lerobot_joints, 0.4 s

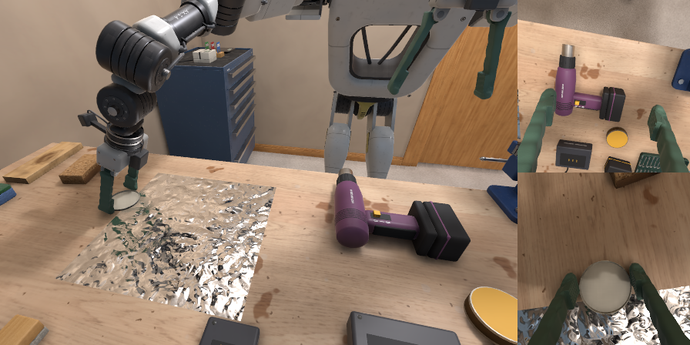R joints 111 28 -122 26 -71 4 5, 685 -637 19, 0 -41 -91, -100 0 0, 70. L joints 143 -4 -106 74 -81 31 167, 566 -11 262, 0 0 -100, 0 100 0, 124. Torso joints 475. Camera 1065 -214 391, -81 -19 -56, -22 98 -1
{"right_j1.pos": 111.0, "right_j2.pos": 27.7, "right_j3.pos": -122.1, "right_j4.pos": 26.3, "right_j5.pos": -71.1, "right_j6.pos": 4.2, "right_j7.pos": 4.5, "right_grip.pos": 56, "left_j1.pos": 142.9, "left_j2.pos": -4.2, "left_j3.pos": -105.8, "left_j4.pos": 73.9, "left_j5.pos": -80.8, "left_j6.pos": 30.7, "left_j7.pos": 166.9, "left_grip.pos": 100, "t1.pos": 475.1}

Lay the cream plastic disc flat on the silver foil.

{"right_j1.pos": 116.4, "right_j2.pos": 31.9, "right_j3.pos": -120.4, "right_j4.pos": 37.0, "right_j5.pos": -72.2, "right_j6.pos": 0.0, "right_j7.pos": 2.7, "right_grip.pos": 53, "left_j1.pos": 142.9, "left_j2.pos": -4.1, "left_j3.pos": -105.7, "left_j4.pos": 74.0, "left_j5.pos": -80.8, "left_j6.pos": 30.7, "left_j7.pos": 166.9, "left_grip.pos": 100, "t1.pos": 475.1}
